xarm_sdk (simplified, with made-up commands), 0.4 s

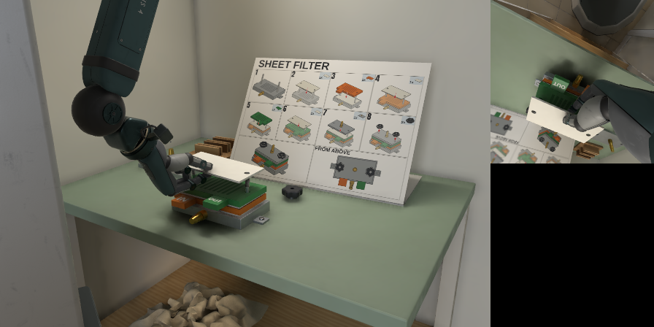R 192 -379 94, 24 -96 -13, 14 17 -97, 0, tips 15 41 124, 16 55 125, 7 45 63. Base. Camera -528 -105 361, 85 -42 -32, -45 -89 -2
arm.set_servo_cartesian([191.7, -378.7, 94.4, -97.9, 10.3, -167.6])
arm.set_gripper_position(0)
arm.move_thumb(15.0, 41.0, 123.8)
arm.move_index(16.2, 54.7, 125.2)
arm.move_middle(6.6, 45.0, 63.1)
base.move(0.0, 0.0, 0.0)

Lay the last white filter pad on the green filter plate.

arm.set_servo_cartesian([192.2, -380.0, 82.8, -105.7, 9.0, -168.9])
arm.move_thumb(16.0, 53.9, 119.7)
arm.move_index(18.2, 42.4, 120.5)
